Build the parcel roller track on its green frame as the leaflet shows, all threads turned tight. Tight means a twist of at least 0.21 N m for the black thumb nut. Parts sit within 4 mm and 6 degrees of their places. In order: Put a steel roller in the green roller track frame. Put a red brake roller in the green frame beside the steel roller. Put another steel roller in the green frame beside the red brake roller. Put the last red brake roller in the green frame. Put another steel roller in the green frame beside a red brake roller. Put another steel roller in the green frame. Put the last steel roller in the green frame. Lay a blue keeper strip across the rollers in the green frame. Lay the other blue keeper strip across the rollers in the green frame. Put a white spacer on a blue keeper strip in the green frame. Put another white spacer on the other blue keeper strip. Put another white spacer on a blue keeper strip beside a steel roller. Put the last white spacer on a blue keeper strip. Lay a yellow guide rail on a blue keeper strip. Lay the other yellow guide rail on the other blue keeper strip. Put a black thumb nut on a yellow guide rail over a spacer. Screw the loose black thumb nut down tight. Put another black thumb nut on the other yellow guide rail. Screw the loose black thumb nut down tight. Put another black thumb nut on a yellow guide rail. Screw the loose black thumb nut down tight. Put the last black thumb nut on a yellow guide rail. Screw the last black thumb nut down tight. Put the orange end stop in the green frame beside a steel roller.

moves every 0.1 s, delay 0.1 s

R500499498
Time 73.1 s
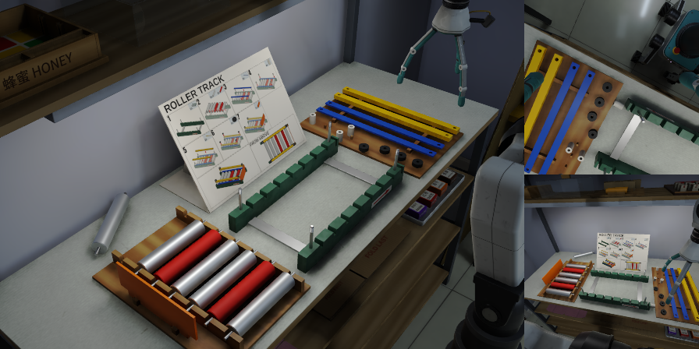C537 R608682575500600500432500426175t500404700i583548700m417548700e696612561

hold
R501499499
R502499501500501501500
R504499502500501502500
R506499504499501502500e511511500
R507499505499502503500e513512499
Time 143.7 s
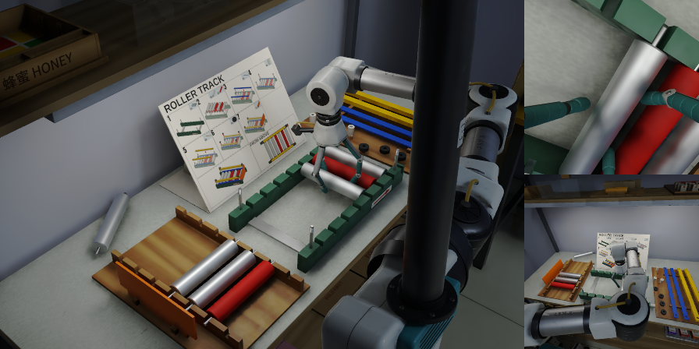C537 R543741553512599507564487576072t500464700i540520699m458519699e614661507

Ri496501500m503502500
Ri496502500m504501500
Ri496502500m504501500
R500497499t500502500i496501500
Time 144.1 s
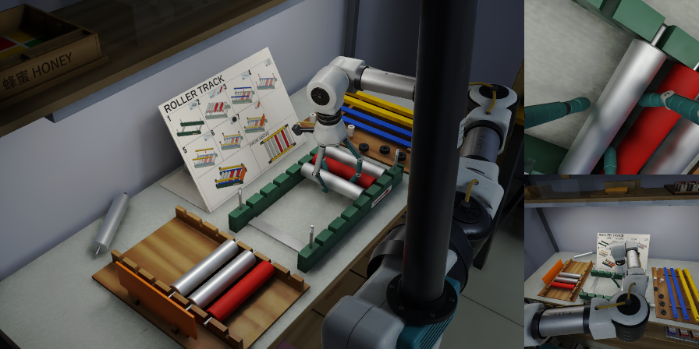C537 R543741553513599507564487576069t500464700i537520699m461521699e614661507

R500489499i495499500m505499500
R500478498500499500500i495498500m505498500
R498464495500498500500i496498500m504498500
R494455489499495500500m504497500
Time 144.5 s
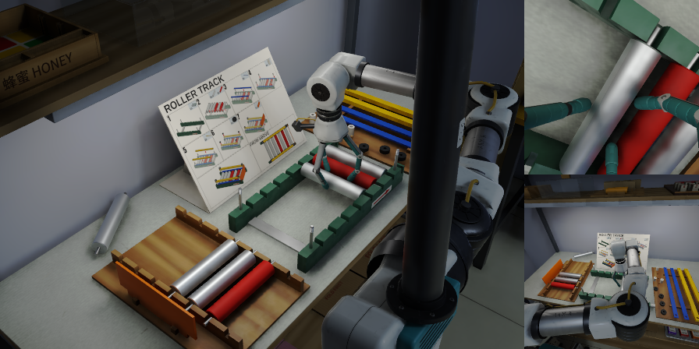C537 R543737553513599507564487576060t500466700i532518699m466519700e614661507

R487455478499490501500t500504499i496497499m505497499
R480463466498484501500t500500499i499499500m502499500
R474478456498479501500t500499500
R470489449498476501500
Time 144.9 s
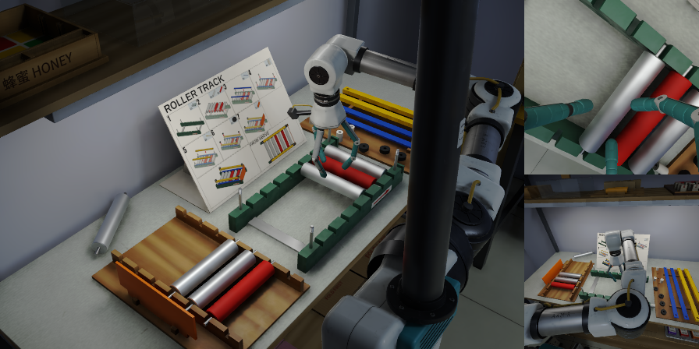C537 R539724546510599507554488584054t500467699i529516699m470517699e614659507

R466499442498473502500
R463502438498471502500
R461503436498469503500
R461504435498469502500
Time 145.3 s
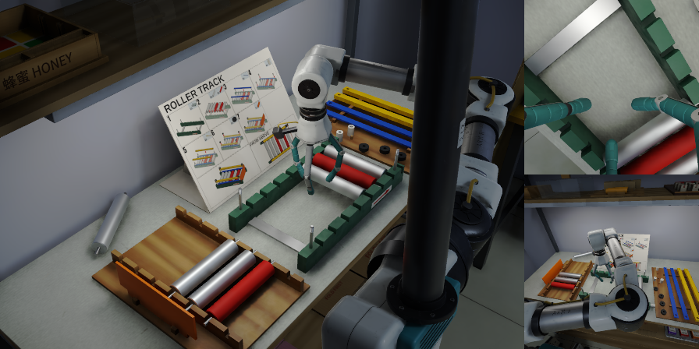C537 R526723527506599508525490596056t500466699i529517699m470517699e610658508

R461504435499469502500
R461504435499469502500
R461504434499469502500
R461504435499468503500e460476508
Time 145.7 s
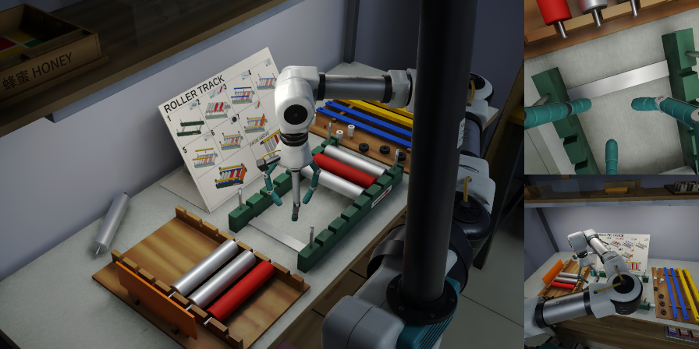C537 R512725506501600509489491599056t500466699i529517699m470517699e601657512

R462504435500468503500e456472506
R462504436501469502500
R463504436501470502500
R463505438501471502500
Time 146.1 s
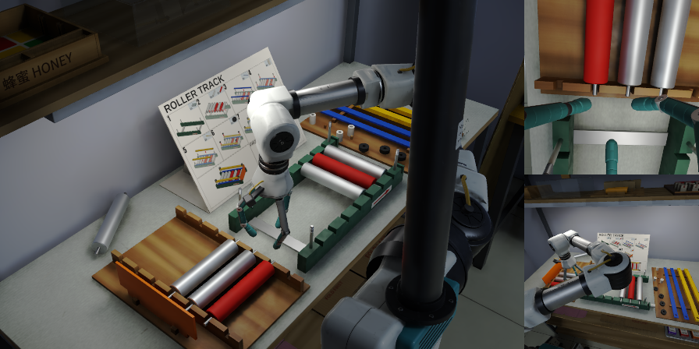C537 R499727485496600509454490588056t500466699i529517699m470517699e584650515

R467504445502473502500
R472503452502477502500e454493497
R479503463501482502500
R485504472501487501500
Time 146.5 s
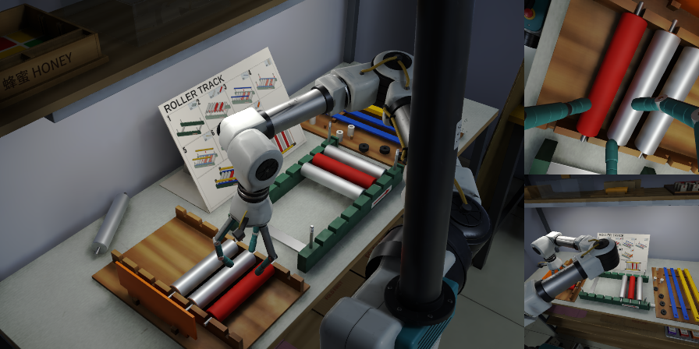C537 R487728467491599509430487570056t500466699i529517699m470517699e564647515

R491509483500492501500
R495512491
R498510496
hold
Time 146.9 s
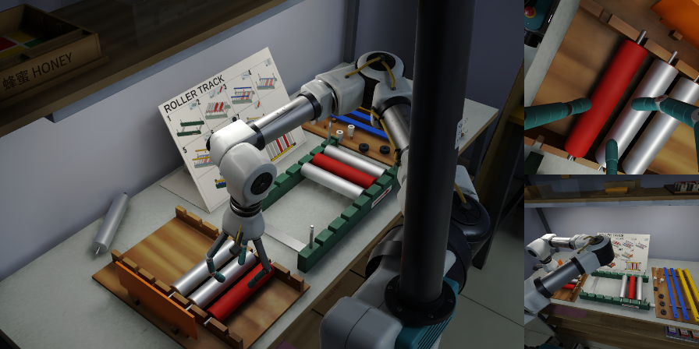C537 R484732462489599509424486563056t500466699i529517699m470517699e556647514

hold
hold
hold
R500506499
R500513500501500500500
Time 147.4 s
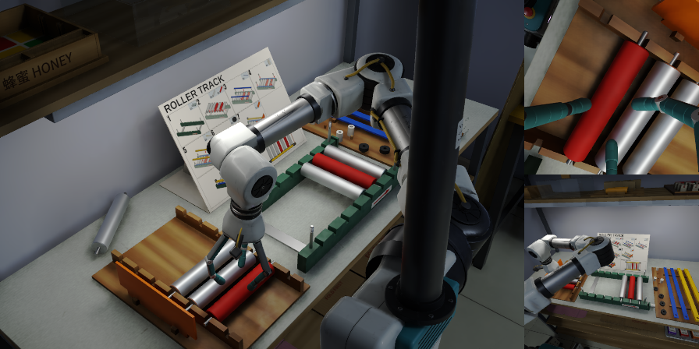C537 R483733462489599508424486563056t500466699i529517699m470517699e556648514

R500519500
R500520499
R500519498
R500516498
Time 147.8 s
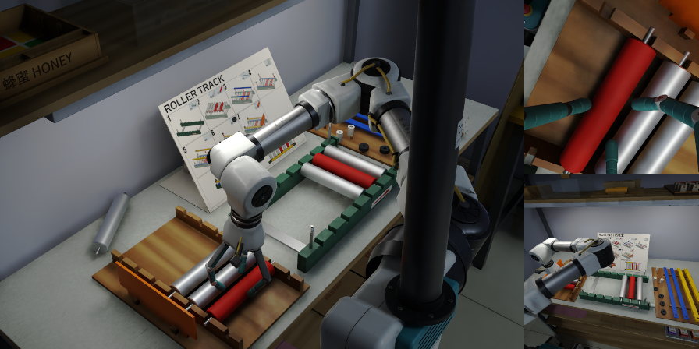C537 R483739462489599509424486563056t500466699i529517699m470517699e555650515

R499510499
hold
hold
hold
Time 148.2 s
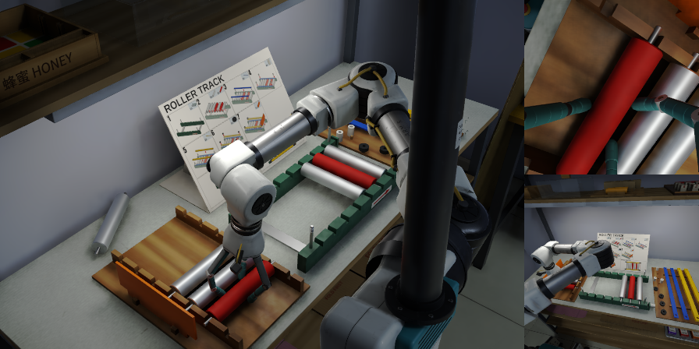C537 R483743462489599509424486563056t500466699i529517699m470517699e554653515

Rt500514500i494497500m507496500
Rt500516500
Rt500516500i494497500
Rt500518498i492494499m507494499
R499499500t500518498i490490499m510491499
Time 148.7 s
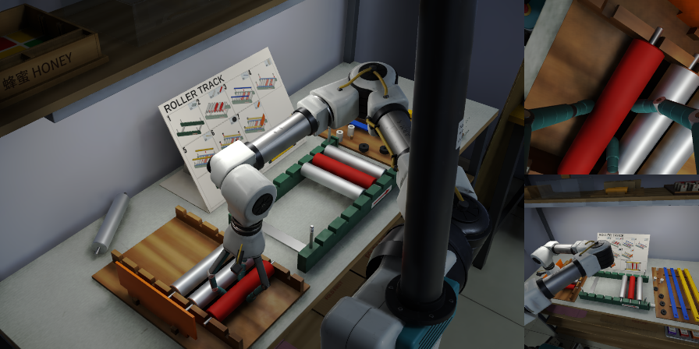C537 R484743462489599509424486563048t500471702i526517700m474517700e554653515

Rt500518497i489487498m512488498
Ri488484497m512485497
Ri488482495m512483495
Ri489481493m511482493
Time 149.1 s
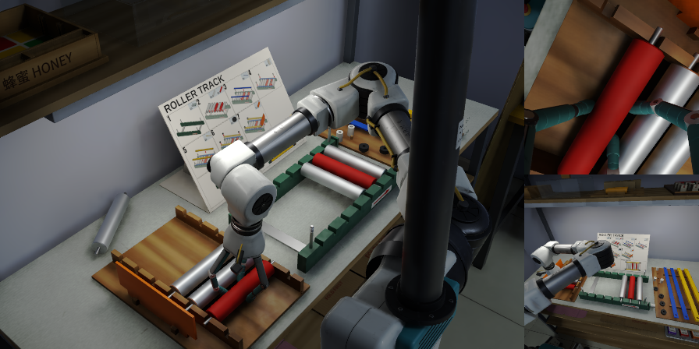C537 R483743462489599509424486563043t500471703i523515701m477515701e554653515

hold
hold
hold
R501489498
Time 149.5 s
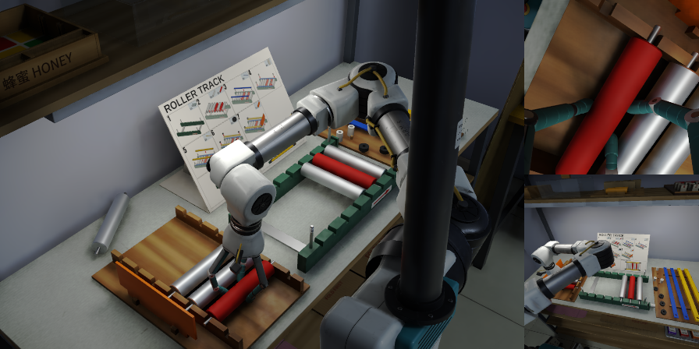C537 R483743462489599509424486563042t500469704i523513699m478513699e554653515

R501477498
R500458498e508479498
R501443498e511473497
R501434500500501500500
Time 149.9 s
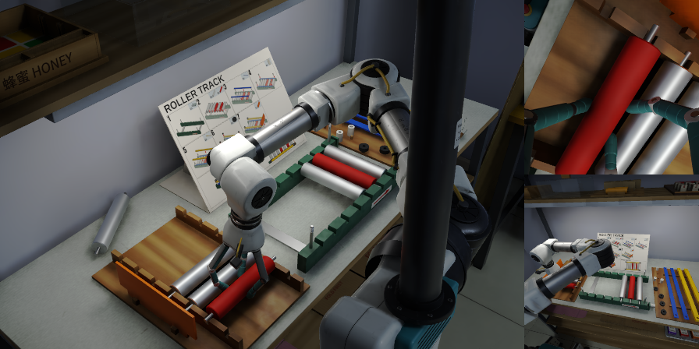C537 R483737462489599509424486563042t500468704i523511699m478512699e555650515

R504434505500504500500
R511442515499510499500
R518453527499516499500e538489501
R525470539498522499500e550498503
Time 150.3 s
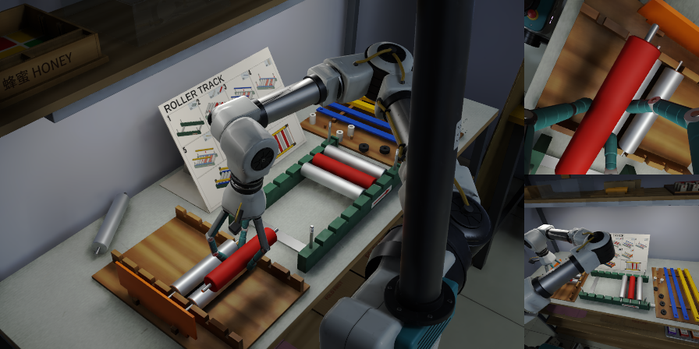C537 R484716464489599509427486566042t500468704i523511699m478512698e560641514

R530486548498527499500e555507503
R535499555498531499500e560515502
R537506560499534498500e559520501
R539509562499535498500e556520497
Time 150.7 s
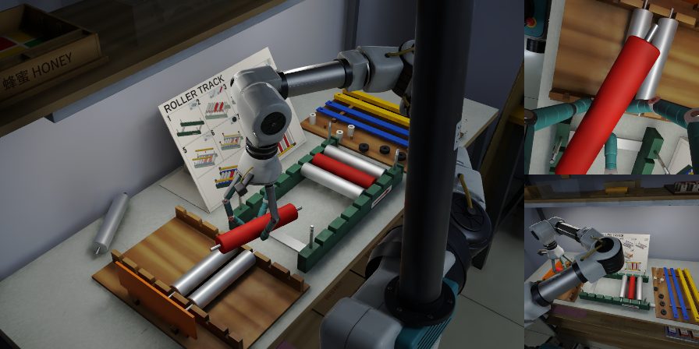C537 R494710479493599509448489585042t500468704i523511699m478512698e577642514

R540509563500536498500
R540510562500536499500
R539509563501536499500
R540510563501536499500
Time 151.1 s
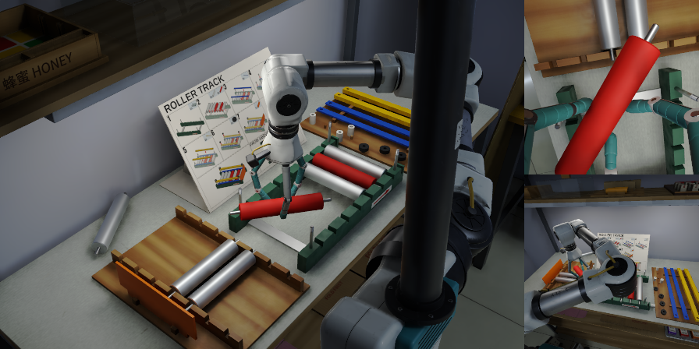C537 R508713501499600509487490599042t500468704i523511699m478512698e595648513

R540509563502536499500
R539509562502535499500
R537509559503534499500e523510491
R533509552503530499500e518507492
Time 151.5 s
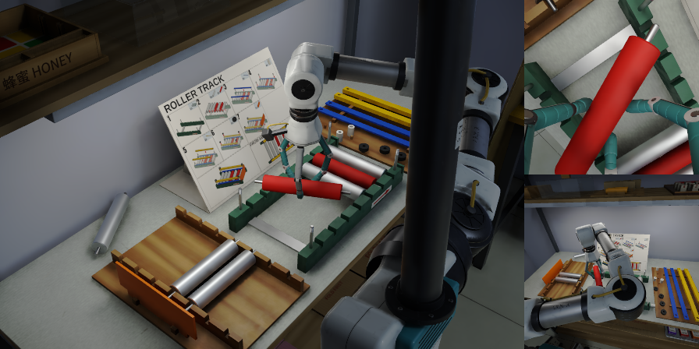C537 R522717522504599510528490595042t500468704i523511699m478512698e608655509

R529511545503526499500e512506495
R522518534502520499500e509507496
R516525525502515499500e506507498
R509527514
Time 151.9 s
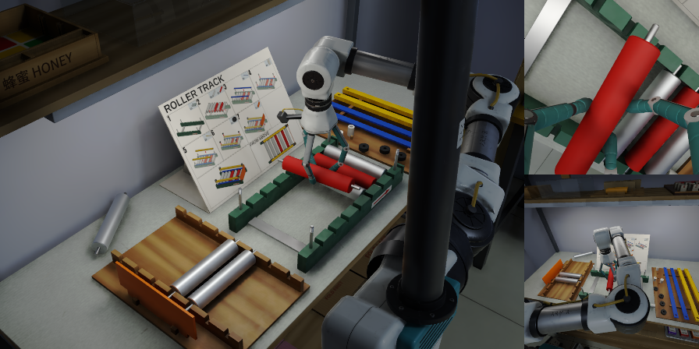C537 R533722539508599510557487581042t500468704i523511699m478512698e613657507

R505523506502504500500
R502514501
hold
R500500498500500500500
